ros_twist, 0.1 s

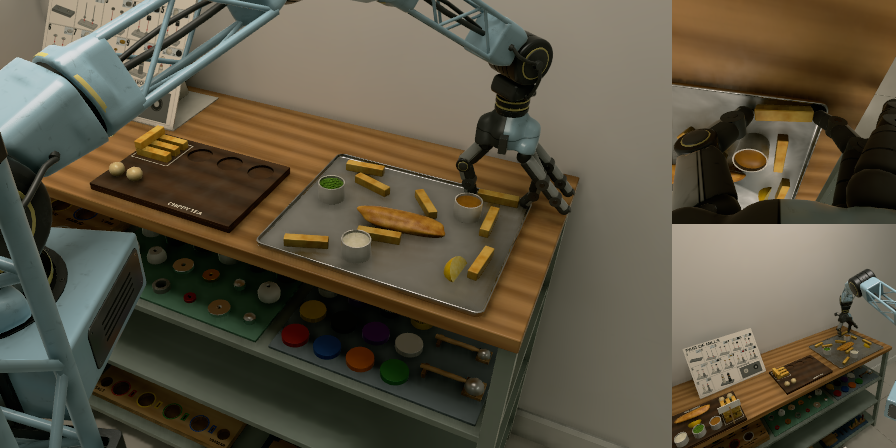R 688 -616 888, -1 -3 -100, -26 -97 3, 82, tips 0 -54 176, 30 124 157, 0 50 178, -30 123 159. Camera -404 -405 1600, 80 8 -60, 10 -99 1

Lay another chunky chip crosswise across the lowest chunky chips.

twist: {linear: {x: 0.000, y: 0.000, z: 0.000}, angular: {x: 0.00, y: 0.00, z: 0.00}}
gripper: {position: 0.062}
thumb: {thumb_x: 0.000, thumb_y: 0.000, thumb_z: 0.000}
index: {index_x: 0.000, index_y: -0.035, index_z: 0.025}
middle: {middle_x: 0.000, middle_y: -0.026, middle_z: 0.001}
ring: {ring_x: 0.000, ring_y: -0.035, ring_z: 0.035}
